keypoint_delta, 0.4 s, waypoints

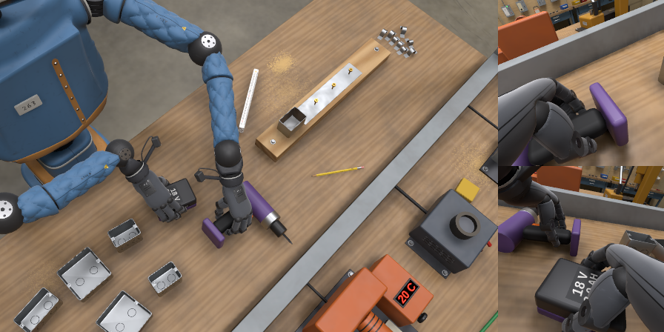R -90 1259 483, 39 91 17, 43 -2 -90, 72, tips 14 2 124, 28 90 125, 6 91 125, -17 91 121. L 59 1261 412, -26 94 -24, -65 2 76, 34, tips 17 -18 124, 25 -68 125, 6 -68 124, -14 -68 121. Camera 1295, 9 90 43, 100 -10 0

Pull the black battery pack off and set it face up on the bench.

R499500496496498508500502500t500497500i500503500m500503500r500502500 L502501500493498503499498497t500502500i500497500m500497500r500497500
